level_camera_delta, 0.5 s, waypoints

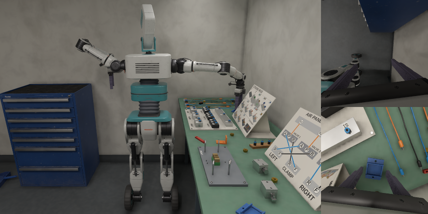R 660 558 1803, 0 100 0, 58 0 81, 87. L -447 392 1968, 0 100 0, -13 0 99, 128. Base. Camera 602, 0 29 96, 100 2 0

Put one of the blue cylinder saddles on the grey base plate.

R501531499500500500500 L500500500 B500500500
